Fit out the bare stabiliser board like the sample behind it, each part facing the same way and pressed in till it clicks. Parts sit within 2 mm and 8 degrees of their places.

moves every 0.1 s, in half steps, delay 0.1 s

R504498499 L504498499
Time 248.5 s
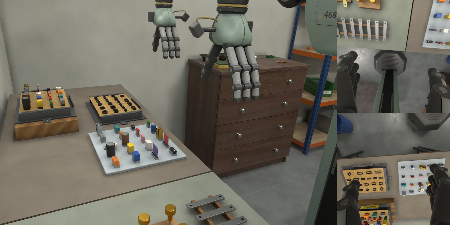C521 R495537504501600500544500410126t500425645i523574647m500574647r477574647e550436546 L531535397500600500457500590126t500576645i523426647m500426647r477426647e586432353

Ri500503499r500503499
Ri500511495r500511495
Ri500517491r500517491
Ri500519489r500519489
Ri500517489r500517489
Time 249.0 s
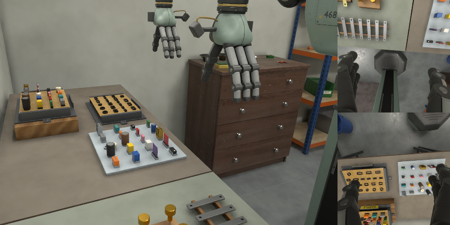C521 R495537504501600500544500410126t500425645i523588639m500574647r477588639e550436546 L531535397500600500457500590126t500576645i523426647m500426647r477426647e586432353

Ri500512491r500512491
Ri500509493r500509493
hold
hold
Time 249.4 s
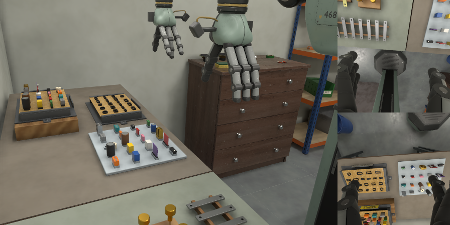C521 R495537504501600500544500410126t500424645i523602630m500574647r477602630e550436546 L531535397500600500457500590126t500576645i523426647m500426647r477426647e586432353

B501497501
B503490503
B505479507
B508468510
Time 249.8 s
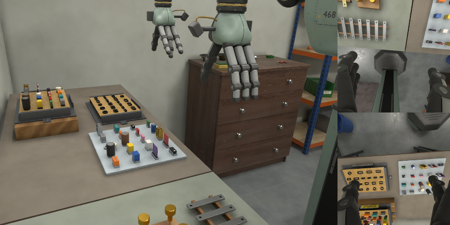C521 R492536505500600501545500411126t500424645i523603629m500574647r477603629e546436549 L530535398500600500456500590126t500576645i523426647m500426647r477426647e584432356

B510460512
B513452514
B514447516
B515444518
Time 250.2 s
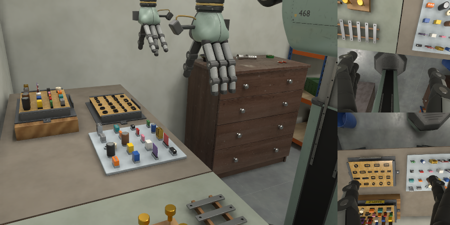C521 R476537515501600500549500413126t500424645i523603629m500574647r477603629e529436560 L517535410500600500453500588126t500576645i523426647m500426647r477426647e574432369

B515443518
B515443518
B514448516
B513452515
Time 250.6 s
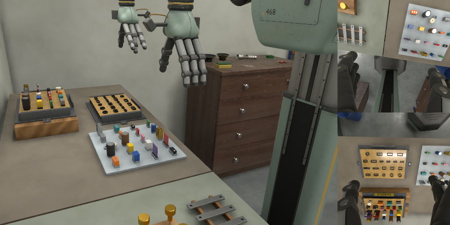C521 R455537525501600500553500415126t500424645i523603629m500574647r477603629e506436573 L503535423500600500448501586126t500576645i523426647m500426647r477426647e562432385

B511458513
B509466511
L506498497 B506476508
B503486504
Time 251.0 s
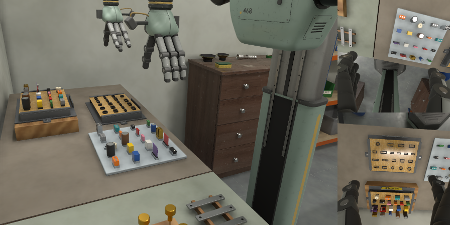C521 R442537531501600500556500417126t500424645i523603629m500574647r477603629e492436580 L493535430500600500445501584126t500576645i523426647m500426647r477426647e554432394

hold
hold
hold
hold
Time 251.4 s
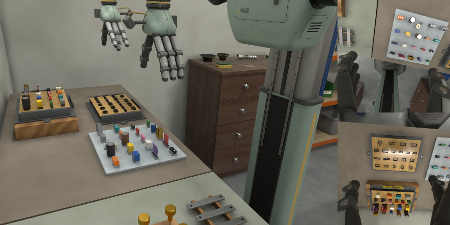C521 R443536531500600500556500417126t500424645i523603629m500574647r477603629e491436581 L493535430500600500445500584126t500576645i523426647m500426647r477426647e553432394

hold
hold
hold
hold
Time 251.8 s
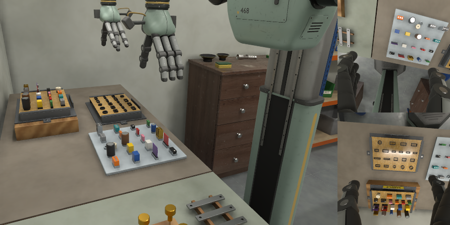C521 R442537531501600500556500417126t500424645i523603629m500574647r477603629e491436581 L492535431500600500445501584126t500576645i523426647m500426647r477426647e553432395

hold
hold
L511498492
L520500485
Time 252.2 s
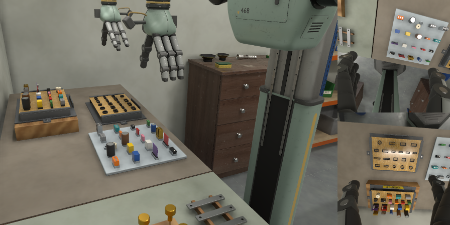C521 R442537531500600500556500417126t500424645i523603629m500574647r477603629e491436581 L493535430500600500445500584126t500576645i523426647m500426647r477426647e554432394

L533500472
L545498460
L561498446
L573498438
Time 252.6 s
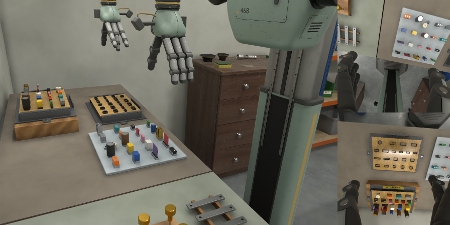C521 R442537531501600500556500417126t500424645i523603629m500574647r477603629e491436581 L502535422500600500445500584126t500576645i523426647m500426647r477426647e561430386

L578498431
L578498431e570492448
L579500429e575494454
L579500429
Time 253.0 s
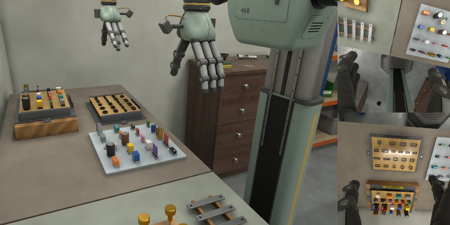C521 R442537531501600500556500417126t500424645i523603629m500574647r477603629e491436581 L519535407500600500445500584126t500576645i523426647m500426647r477426647e578429374

L580498431e582516447
L579498429e583532443
L579500429e587548442
L579500429e591546454
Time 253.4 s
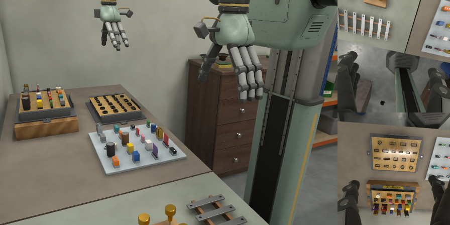C521 R442537531501600500556500417126t500424645i523603629m500574647r477603629e491436581 L535535392500600500445500584126t500576645i523426647m500426647r477426647e598435361

L580500431
L574498436498500498500
L565498445
L551498457
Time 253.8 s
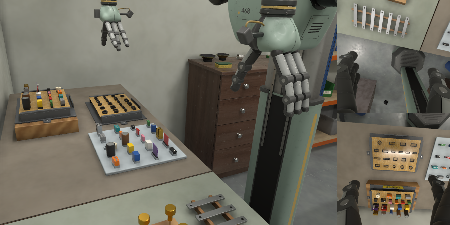C521 R442537531501600500556500417126t500424645i523603629m500574647r477603629e491436581 L551535378500600500445500584126t500576645i523426647m500426647r477426647e618443356

L536500469
L523500479
L513500490
hold
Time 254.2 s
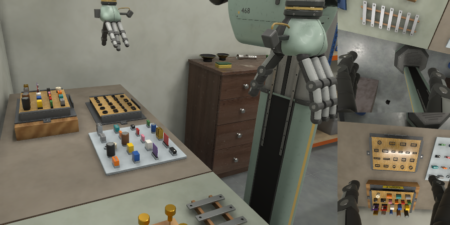C521 R442537531501600500556500417126t500424645i523603629m500574647r477603629e491436581 L556535373500600500445500584126t500576645i523426647m500426647r477426647e625446355

hold
hold
hold
hold
L502496500
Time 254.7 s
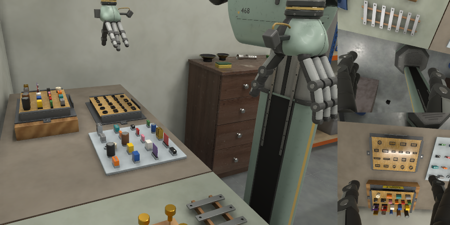C521 R442537531501600500556500417126t500424645i523603629m500574647r477603629e491436581 L556535373500600500445501584126t500576645i523426647m500426647r477426647e625446355

hold
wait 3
R503500504
R501500508498502500500
R500500512496504501500
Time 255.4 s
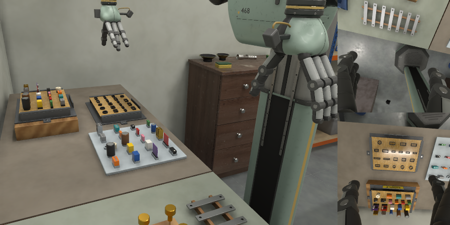C521 R442537531501600500556500417126t500424645i523603629m500574647r477603629e491436582 L556535373500600500445500584126t500576645i523426647m500426647r477426647e625446355

R500502514494506499500
R498506518492508499500
R499508520492510499500
R499510522490510499500
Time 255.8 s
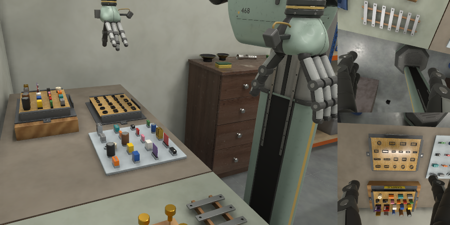C521 R441538534501600495552495415126t500424645i523603629m500574647r477603629e493441587 L556535373500600500445500584126t500576645i523426647m500426647r477426647e625446355

R501514522488510498500e512526529
R503520520488510498500
R504524518486510498500
R506530513483510496500 L504500499
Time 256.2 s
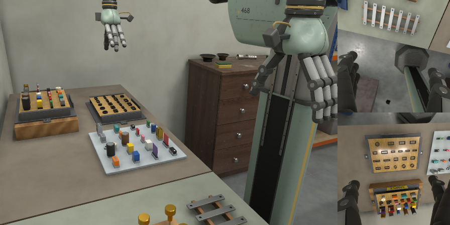C521 R441542538502599486545487412126t500424645i523603629m500574647r477603629e496448594 L556535373500600500445500584126t500576645i523426647m500426647r477426647e625446355

R507536505483508494500e506556529
R508540497481508494500e501566524
R510544485479506493500e501574524
R512548472479504493500e496576515
